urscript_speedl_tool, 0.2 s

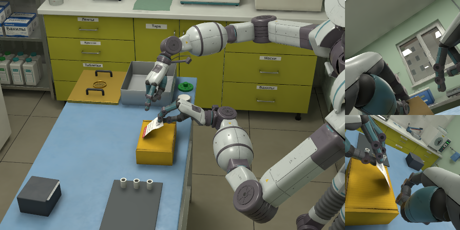R -83 1111 1797, -11 98 -14, -57 -18 -81, 0, tips 44 96 117, 40 136 149, 7 50 80. L -43 1093 1637, -86 50 6, 50 86 11, 0, tips 21 -50 153, 30 -64 155, 6 -68 154. Base. Camera 1247, 0 55 84, 100 0 0

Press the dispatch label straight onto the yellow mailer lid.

speedl(in_tool([0.075, 0.086, 0.082, 0.00, 0.01, -0.04]), a=5) # right
rq_move(255) # right
set_thumb([0.000, 0.000, 0.000]) # right
set_index([0.000, 0.000, 0.000]) # right
set_middle([0.000, 0.000, 0.000]) # right
speedl(in_tool([-0.006, 0.021, 0.012, -0.05, 0.00, 0.00]), a=5) # left
rq_move(255) # left
set_thumb([0.001, 0.006, 0.001]) # left
set_index([0.000, 0.000, 0.000]) # left
set_middle([0.000, 0.000, 0.000]) # left
set_base([0.000, 0.000, 0.00])
